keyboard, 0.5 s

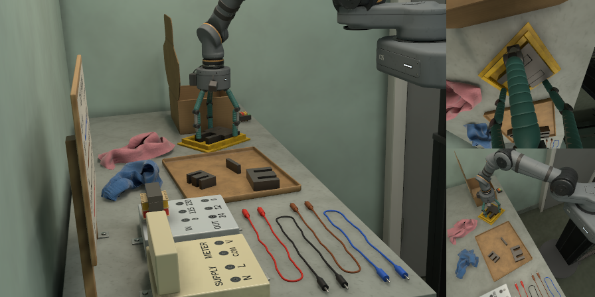R -51 508 1779, -3 100 -3, 73 4 68, 111. Camera 537, -1 30 95, 100 5 0

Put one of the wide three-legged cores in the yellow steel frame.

> r1 z16
